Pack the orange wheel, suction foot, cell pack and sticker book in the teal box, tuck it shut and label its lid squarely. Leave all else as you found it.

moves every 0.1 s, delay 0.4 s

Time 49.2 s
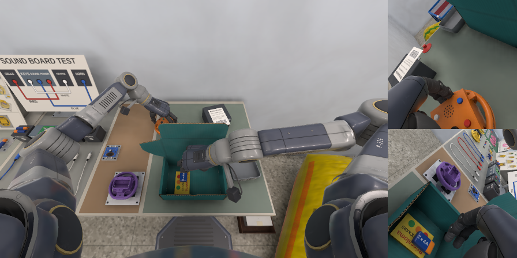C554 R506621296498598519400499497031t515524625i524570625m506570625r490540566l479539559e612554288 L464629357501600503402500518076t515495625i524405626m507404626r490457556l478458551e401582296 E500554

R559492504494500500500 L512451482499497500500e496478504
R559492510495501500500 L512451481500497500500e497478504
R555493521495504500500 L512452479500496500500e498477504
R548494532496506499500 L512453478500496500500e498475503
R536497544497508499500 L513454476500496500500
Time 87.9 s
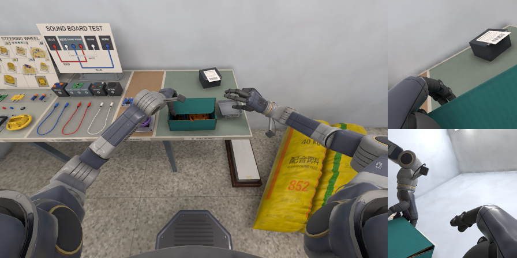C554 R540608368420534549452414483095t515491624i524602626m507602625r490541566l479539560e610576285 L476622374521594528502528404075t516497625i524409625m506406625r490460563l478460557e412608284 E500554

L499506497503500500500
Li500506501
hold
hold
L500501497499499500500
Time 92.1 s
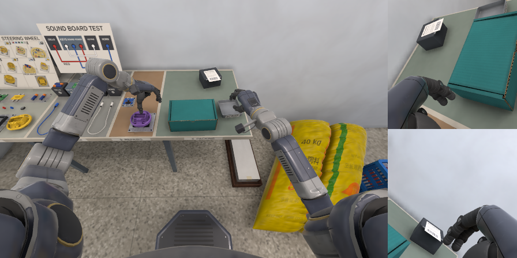C554 R545612370480574564477433571023t515528624i524566626m507566625r490540566l478539560e593617252 L448614367497600496433495426084t515503625i524404626m506404625r490460566l479461560e399592287 E500554

hold
hold
hold
hold
B504499501
B514497504
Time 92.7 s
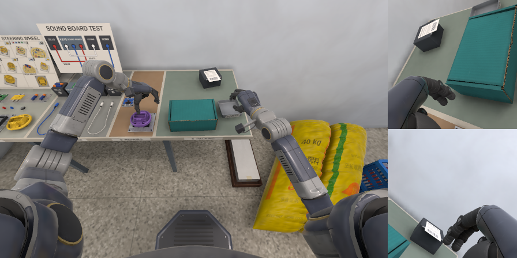C554 R545612370480574564477433571023t515528624i524566626m507566625r490540566l478539560e593617252 L447615367496600496432495427084t515503625i524404626m506404625r490460566l479461560e399592288 E500554

B527494507
B537492509
B541492510
B538492510
L500498497 B530493508
B518496505
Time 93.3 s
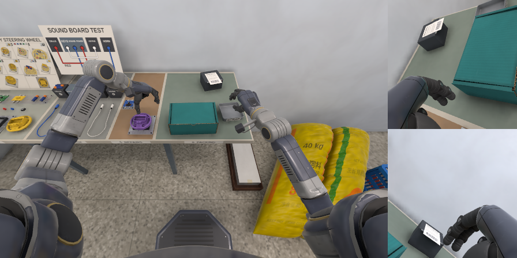C553 R545612371480574564477433570023t515528624i524566626m507566625r490540566l478539560e594617254 L448614368497600497432495427084t515503625i524404626m506404625r490460566l479461560e399592289 E500554

hold
hold
hold
hold
hold
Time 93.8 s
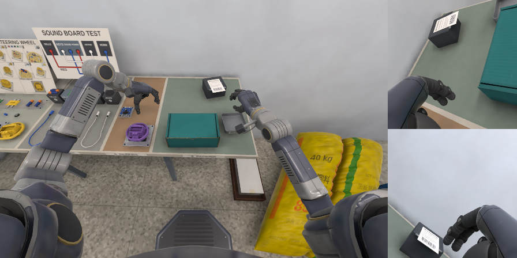C554 R545612369480574564477433571023t515528624i524566626m507566625r490540566l478539560e593617250 L448614366496600496432495427084t515503625i524404626m506404625r490460566l479461560e398592286 E500554

hold
hold
hold
hold
hold
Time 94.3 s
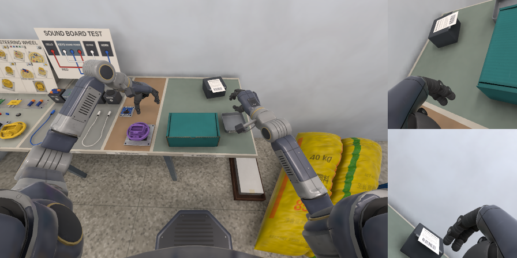C554 R545613370480574564477433571023t515528624i524566626m507566625r490540566l478539560e593617252 L448615367496600496432495427084t515503625i524404626m506404625r490460566l479461560e399592287 E500554

R497505518
R494511537
R491516548500501500500
R489518553
R488520554501502500500
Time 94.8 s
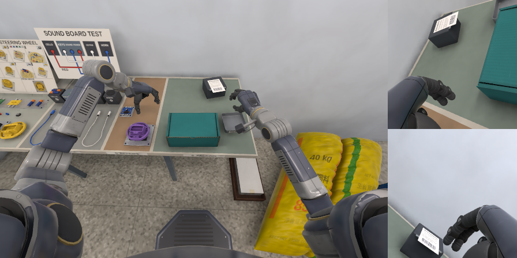C554 R544613373480574564477433571024t515527624i524566626m507566625r490540566l478539560e593617255 L448614367496600496432495427084t515503625i524404626m506404625r490460566l479461560e399592288 E500554

R489521552501503500500
R491523544
R494523536501502500500
R498521526
R499517515
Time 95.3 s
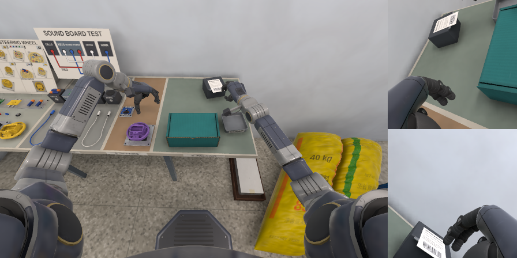C554 R538624402481575563479434572024t515527624i524566626m507566625r490540566l478539560e586611280 L448614367496600496432495427084t515503625i524404626m506404625r490460566l479461560e399592287 E500554

R501510506
R501502501
hold
hold
R498500505
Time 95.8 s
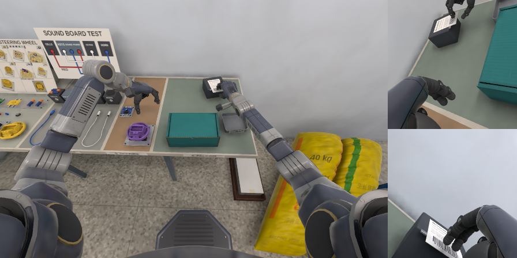C554 R537635415482575564480433572024t515527624i524566626m507566625r490540566l478539560e579607290 L448614367496600496432495427084t515503625i524404626m506404625r490460566l479461560e399592287 E500554

R497500511
R497500513
R498500512
R499499507
hold
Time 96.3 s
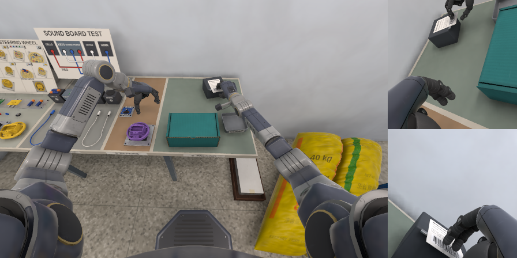C554 R536635418482574564480433572024t515527624i524566626m507566625r490540566l478539560e578605293 L448614367496600496432495427084t515503625i524404626m506404625r490460566l479461560e399592287 E500554

hold
hold
hold
hold
hold
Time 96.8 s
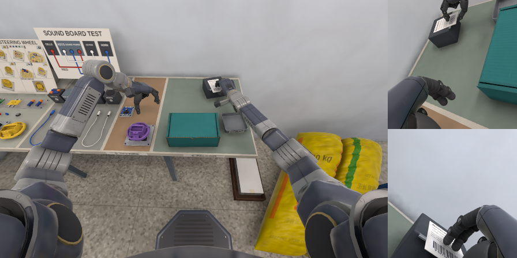C554 R535635421482574564480433572024t515527624i524566626m507566625r490540566l478539560e576601297 L448614367496600496432495427084t515503625i524404626m506404625r490460566l479461560e399592287 E500554

hold
R501499498
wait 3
R500498498t500505500i500494500m500495500
R500497497
R500497497i500494500m500495500
R500497497t500504500i500494500m500494500
R500497497t500504500i500494500m500495500
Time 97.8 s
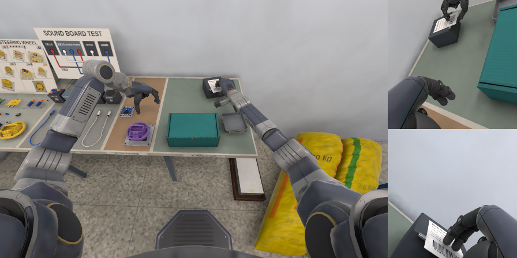C554 R536635421482574564480433572022t515528624i524565626m507565625r490540566l478539560e576601297 L448614367496600496432495427084t515503625i524404626m506404625r490460566l479461560e399592287 E500554

R501497497t500504500i500493500m500494500
Rt500504500i500493499m500494500
R500498497t500505500i499498499m500494500
Rm500499499
R500499498t500502499i499496499m499496498
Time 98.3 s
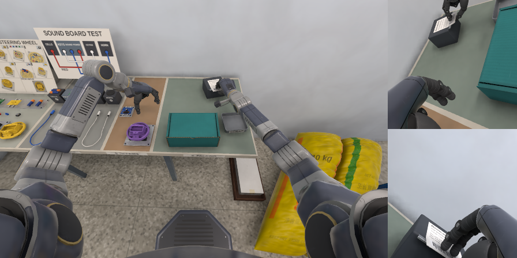C554 R536634420482574564480433572006t515535624i524556626m507556626r490540566l478539560e577602296 L448614367496600496432495427084t515503625i524404626m506404625r490460566l479461560e399592287 E500554

R500494500t501506498i499493499m499494497r500500499l500500499
R499486503t501509496i499491497m499491496r500500497l501500497
R499477504t501511496i498492497
R498469503m500495498r500500497l501501497
R496462497501500500500t501510497r500500497l501501497
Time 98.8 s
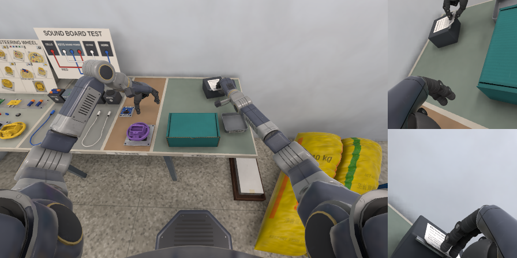C554 R536632420482574564480433572000t515538624i524552626m506552625r490540566l478539559e577602296 L448615367496600496432495427084t515503625i524404626m506404625r490460566l479461560e399592287 E500554

R491458489502501500500
R479469476504503501500r500500497l500500498e481529482
R470482465506505501500r500500497l500500498
R468491460507506501500
R467494459508507501500r500501497l500501498
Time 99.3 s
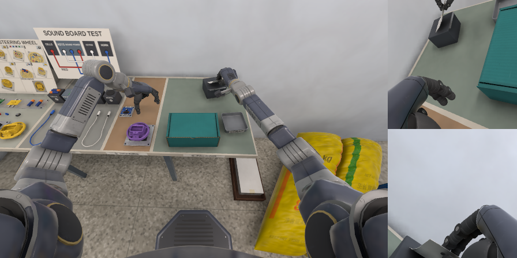C554 R532613419483573566481432570000t515540624i523551625m507551625r490540561l479540555e578601296 L448614367496600496432495427084t515503625i524404626m506404625r490460566l479461560e398592287 E500554

R467495459508507501500
R467495459507506501500
R466495459507506501500
R466495460508506501500t500509497r499501499l500501499
R469496464507505501500
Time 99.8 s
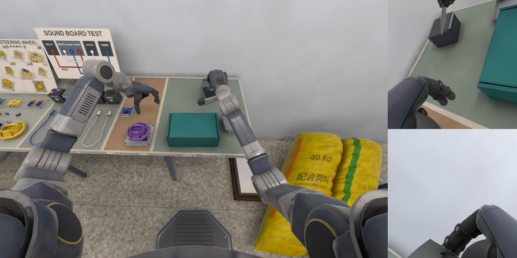C554 R516608400489564576490423563000t515540624i523551625m507551625r491541557l479540552e556622277 L448614367496600496432495427084t515503625i524404626m506404625r490460566l479461560e399592287 E500554

R475496470506504501500
R485497483
hold
R499500499
hold
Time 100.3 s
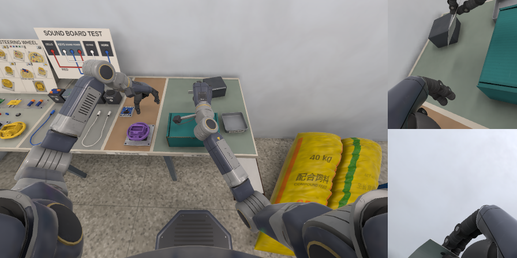C554 R500605380496554584498416554000t515540624i523551625m507551625r490542556l478542551e547627263 L448614367497600496432495427084t515503625i524404626m506404625r490460566l479461560e399592288 E500554

B499500500
B491500500
B476500500
B462500500
B452501500
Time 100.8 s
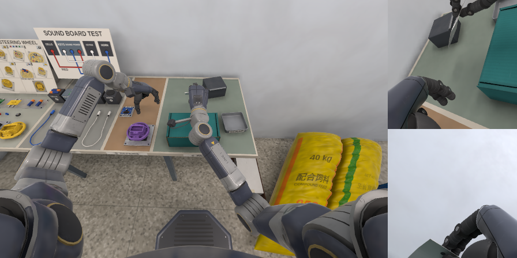C554 R499605379497553585498415553000t515540624i523551625m507551625r490542556l478542551e547627263 L448615367496600496432495427084t515503625i524404626m506404625r490460566l479461560e399592287 E500554

B449501500
B454500500
B466500500
B481500500
Ri499496499r500501499
